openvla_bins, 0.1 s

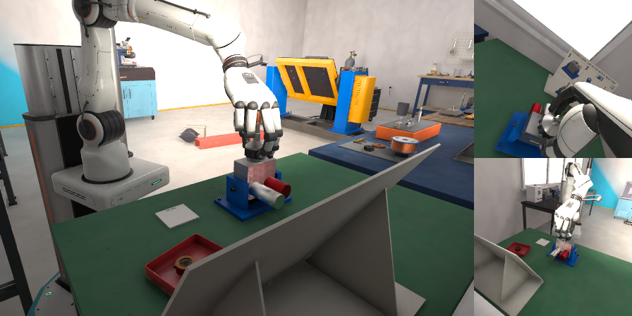R 48 -31 726, -4 94 34, 49 32 -81, 66, tips 21 23 177, 34 110 178, 9 110 178, -14 57 94, -30 56 85. Camera 381, 3 -94 -34

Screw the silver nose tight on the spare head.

128 128 128 129 109 121 124 128 128 128 128 128 128 128 128 128 128 128 128 128 128 128
